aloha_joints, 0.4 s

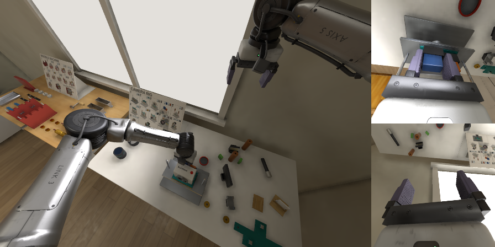R joints 118 20 -103 66 -64 98 -135, 608 -124 548, 0 0 -100, 0 100 0, 94. L joints 86 21 -113 102 82 -67 -113, 462 50 158, -1 0 -100, -27 -96 0, 44. Torso joints 459. Base. Camera 233 12 780, 59 9 -80, 16 -99 0
[1.506, 0.368, -1.969, 1.780, 1.423, -1.176, -1.967, 0.47, 2.065, 0.344, -1.800, 1.156, -1.126, 1.710, -2.351, 1.00, 0.459, 0.000, 0.000, 0.000]

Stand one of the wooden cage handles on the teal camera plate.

[1.551, 0.383, -1.938, 1.814, 1.465, -1.215, -1.967, 0.47, 2.065, 0.344, -1.800, 1.156, -1.126, 1.710, -2.351, 1.00, 0.459, 0.000, 0.000, 0.000]
